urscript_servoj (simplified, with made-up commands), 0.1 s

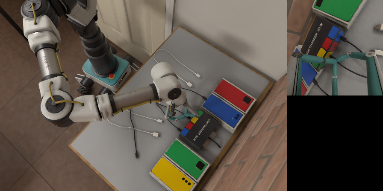R joints 96 45 -94 94 -116 71 61, 700 -188 7, 47 -6 -88, -87 11 -48, 0, tips 0 -1 164, 8 3 167, -8 3 167. Torso joints 263. Camera 718 -478 955, -24 28 -93, 85 52 -6
servoj([1.6680, 0.7828, -1.6379, 1.6333, -2.0242, 1.2325, 1.0707])
rq_move(255)
set_thumb([0.000, -0.001, 0.164])
set_index([0.008, 0.003, 0.167])
set_middle([-0.008, 0.003, 0.167])
set_torso([0.263])

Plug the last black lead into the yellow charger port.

servoj([1.6659, 0.7758, -1.6361, 1.6125, -2.0208, 1.2268, 1.0575])
rq_move(246)
set_thumb([0.000, 0.007, 0.158])
set_index([-0.010, -0.005, 0.156])
set_middle([0.009, -0.005, 0.156])
